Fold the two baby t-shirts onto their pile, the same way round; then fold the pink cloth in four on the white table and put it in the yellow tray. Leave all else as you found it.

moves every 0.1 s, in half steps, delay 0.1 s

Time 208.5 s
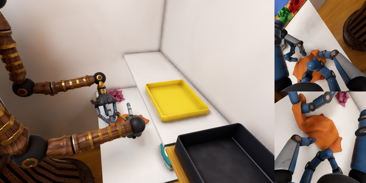C536 R495695414488578562598500520050t500465679i646500658m500535679r527500623e410627326 L460688419525577441408500461001t500506676i639500661m501485681r526500613e344629424

R496506509r499500496
Rr499500496
Rr499500496 L498500499498500499500
Rr499500496
hold
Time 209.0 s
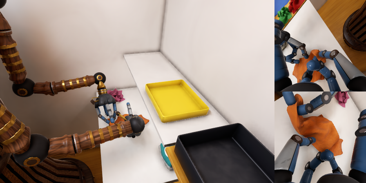C536 R494696416487577563598500520050t500465679i646500658m500535679r526500615e410627327 L460688419525577441408500461001t500506676i639500661m501485681r526500613e345629424

hold
hold
R498500499
R498502499500502500500
R500504500
R499506502500504500500
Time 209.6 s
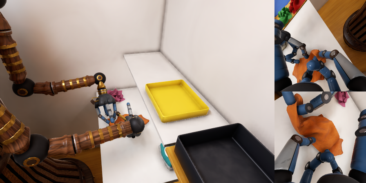C536 R494697416488577563598500519050t500465679i646500658m500535679r526500613e410627327 L460688419526576441408500461001t500506676i639500661m501485681r526500613e345629424

R501508503500506500500
R499510502500506500500
R499510502501504498500
R499512502501506498500
R499510502
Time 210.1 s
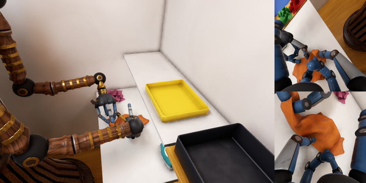C536 R495700417491577564599500514050t500465679i646500658m500535679r526500613e409627327 L460688419525577441408500461001t500506676i639500661m501485681r526500613e345629424

R499508502500504500500
R501504503
R500504500500502500500
R498504499
Rt500499500
